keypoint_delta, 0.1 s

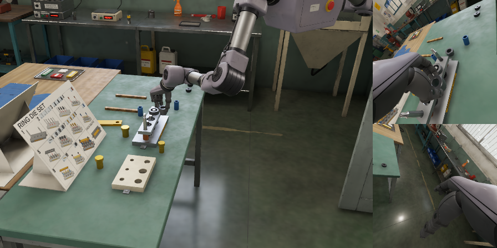R 536 493 2058, 0 100 0, -58 0 82, 96, tips 15 -12 123, 26 105 124, 5 106 125, -16 106 122, -40 102 103. L -93 732 1483, 0 100 0, 58 0 -81, 33, tips 15 -22 124, 23 -70 125, 5 -70 125, -12 -42 56, -28 -40 51. Base. Camera 869, 1 48 88, 100 -2 0

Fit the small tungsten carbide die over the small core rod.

R500500500500500500500500500 L467495465491500512509500488t503472491i499515496m500515494r500500500l500500500 B500500500
